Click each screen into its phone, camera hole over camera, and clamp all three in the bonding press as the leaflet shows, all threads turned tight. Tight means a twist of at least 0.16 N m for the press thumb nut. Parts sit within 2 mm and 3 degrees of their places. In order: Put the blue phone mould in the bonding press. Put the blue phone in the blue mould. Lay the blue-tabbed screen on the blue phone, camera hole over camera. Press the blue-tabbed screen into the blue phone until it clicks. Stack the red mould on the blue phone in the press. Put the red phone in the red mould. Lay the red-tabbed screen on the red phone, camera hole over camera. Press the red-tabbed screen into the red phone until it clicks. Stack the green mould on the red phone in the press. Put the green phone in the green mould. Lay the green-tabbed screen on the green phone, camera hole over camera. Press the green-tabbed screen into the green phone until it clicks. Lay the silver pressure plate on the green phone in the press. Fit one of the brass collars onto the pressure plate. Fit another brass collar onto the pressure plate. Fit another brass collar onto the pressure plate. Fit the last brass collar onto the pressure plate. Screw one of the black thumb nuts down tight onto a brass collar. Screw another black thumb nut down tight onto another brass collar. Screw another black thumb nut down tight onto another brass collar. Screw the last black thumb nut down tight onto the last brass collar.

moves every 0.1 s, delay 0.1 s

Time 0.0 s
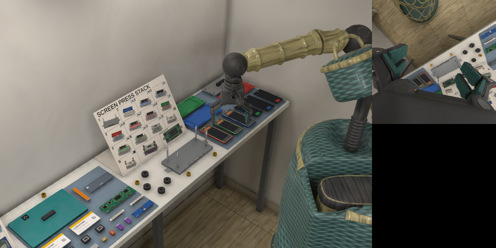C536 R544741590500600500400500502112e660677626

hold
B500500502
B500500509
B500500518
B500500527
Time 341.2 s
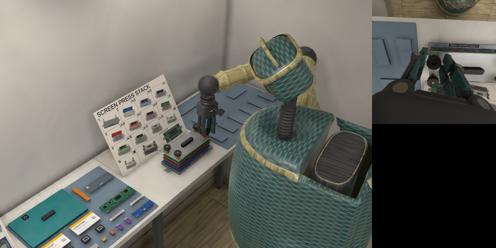C536 R527797650500600500430500428037e637735699

R500500499500450500500
R500500500500455500500e500503500
R500500500500464500480
R500500499500477500500
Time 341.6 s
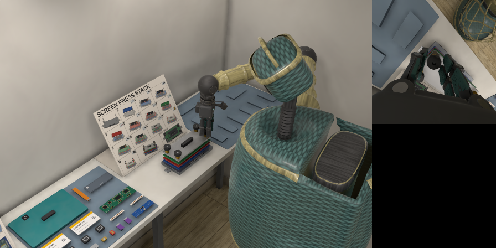C536 R527797650500600500483500401037e637735699

R499499499500490500500
hold
hold
hold
R500499499500513500500
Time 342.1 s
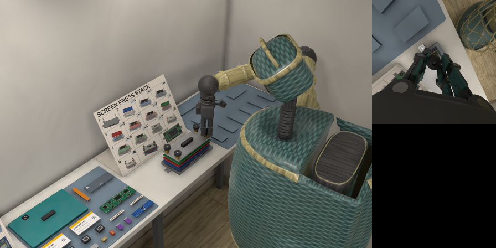C536 R527797650500600500498500400028e637735699

R500499499500526500500
R499499499501538500500
R499499499501546500500
R499499499501550500500e498501500
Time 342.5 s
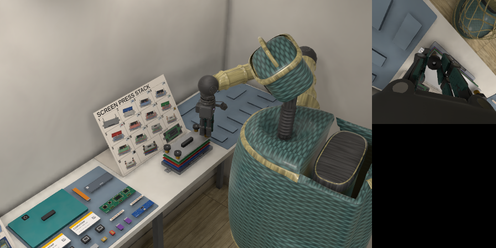C536 R527797650500600500464500407028e637735699

R499499499501550499500
R499499499501550499500
R499499499501551499500
R499499499501551499500e497502501
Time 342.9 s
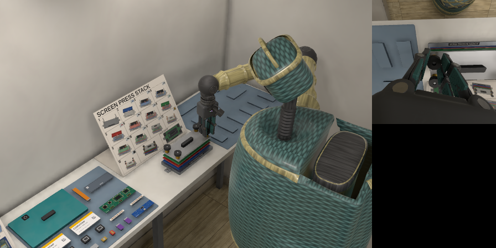C536 R527797650500600500406500465028e638735699

R499499499501550499500
R499499499501550499500
R499499499500551500500
R499499499500551500500
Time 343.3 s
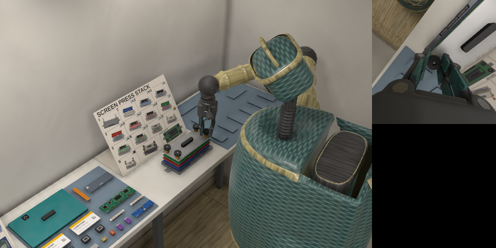C536 R527797650500600500408500540028e637735699

R499499500500551500500e499502500
R498499500500550500500
R498499500501550500500
R498499500501551500500
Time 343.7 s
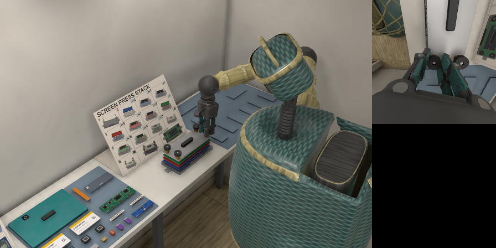C536 R527797649500600500453500588028e637735699

R498499500501551500500
R499499500501550500500e499501500
R499499500501550500500
R499499500501551500500
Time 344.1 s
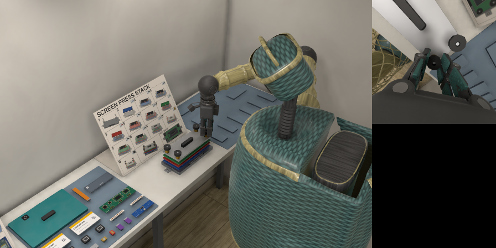C536 R527797649500600500535500594028e637735699

R499499500501551500500
R499499500501550500500e499501500
R499498500501550499500
R499498500501551499500
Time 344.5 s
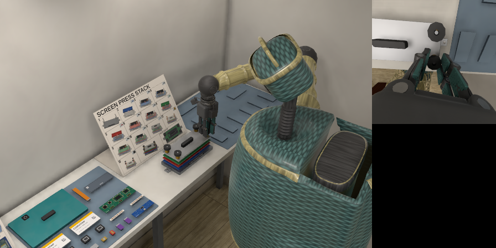C536 R527797649500600499590501544028e638735699

R499498500501551499500
R499498500501550499500e498502501
R499498500501543499500
R499498500501533499510
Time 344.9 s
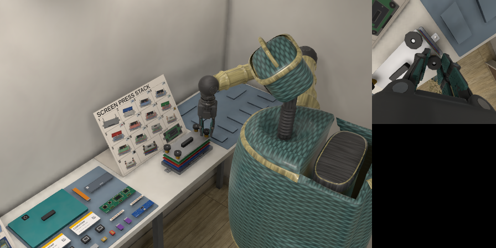C536 R527797649499600500598500479027e638735699

R499499500501511499509
R499499500500486499500
R500500499500466500500
R500500499500455500500
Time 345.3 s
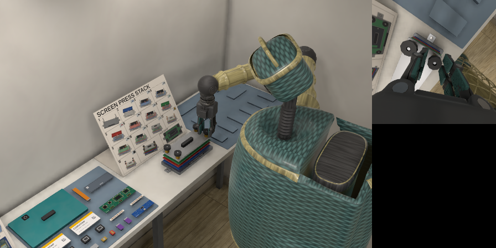C536 R527797650500600500592500462037e637735699

R500500499499451500500
R500500499499450500500e502502500
R500500500500449500500
R500500500500449500500
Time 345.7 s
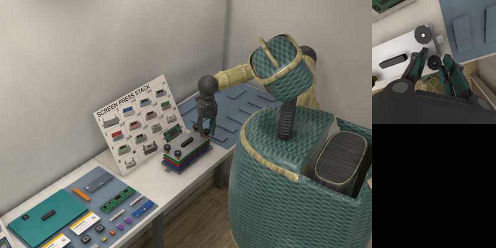C536 R527797649500600500592500540037e637735699

R500499499500450500500
R500499499500450500500e500503500
R500499500500450500500
R500500500499449500500
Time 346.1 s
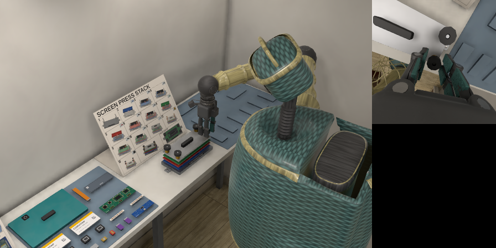C536 R527797649500600500538500592037e637735699

R500500499499449500500
R500500499500450500500
R499499499500450500500e500502501
R499499500500450500500
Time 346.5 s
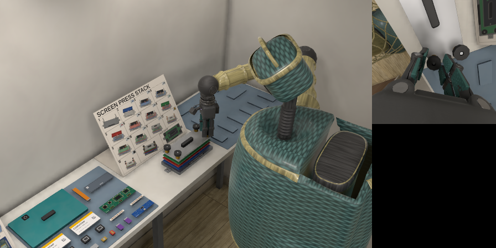C536 R527797649500600500473500596037e637734699

R500500500500450500500
R500500499499450500500
R500500499499449500500
R500500500500449500500e501501500
